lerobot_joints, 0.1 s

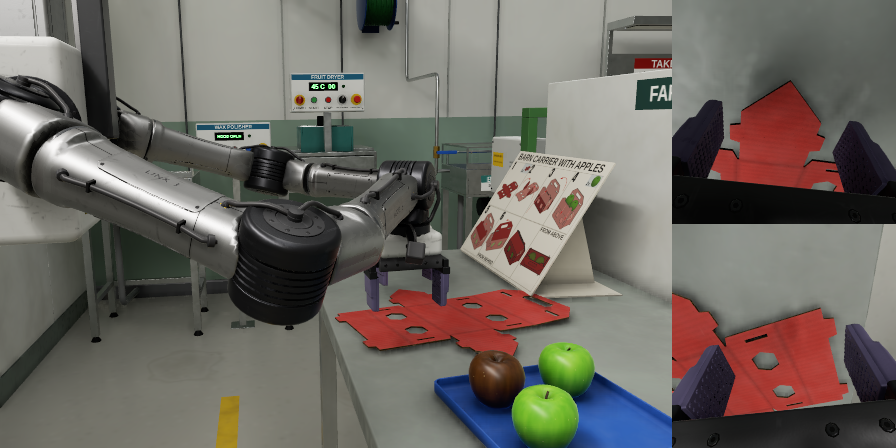R joints 64 33 -67 94 69 -99 -34, 552 -166 937, 1 0 -100, -100 1 -1, 94. L joints 71 18 -79 63 72 -87 -38, 642 118 891, 0 0 -100, 99 15 0, 94. Torso joints 344. Base. Camera 286 -982 1209, 19 97 -18, 98 -19 -2
{"right_j1.pos": 64.0, "right_j2.pos": 32.9, "right_j3.pos": -66.8, "right_j4.pos": 94.1, "right_j5.pos": 68.5, "right_j6.pos": -99.1, "right_j7.pos": -34.5, "right_grip.pos": 100, "left_j1.pos": 71.4, "left_j2.pos": 18.2, "left_j3.pos": -78.6, "left_j4.pos": 63.3, "left_j5.pos": 72.1, "left_j6.pos": -86.9, "left_j7.pos": -37.5, "left_grip.pos": 100, "t1.pos": 344.4, "forward.pos": 0.0, "left.pos": 0.0, "turn_left.pos": 0.0}

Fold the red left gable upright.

{"right_j1.pos": 64.0, "right_j2.pos": 32.8, "right_j3.pos": -66.7, "right_j4.pos": 94.0, "right_j5.pos": 68.5, "right_j6.pos": -99.2, "right_j7.pos": -34.4, "right_grip.pos": 100, "left_j1.pos": 70.7, "left_j2.pos": 17.0, "left_j3.pos": -80.7, "left_j4.pos": 61.1, "left_j5.pos": 72.2, "left_j6.pos": -84.1, "left_j7.pos": -38.1, "left_grip.pos": 100, "t1.pos": 344.0, "forward.pos": 0.0, "left.pos": 0.2, "turn_left.pos": 0.0}
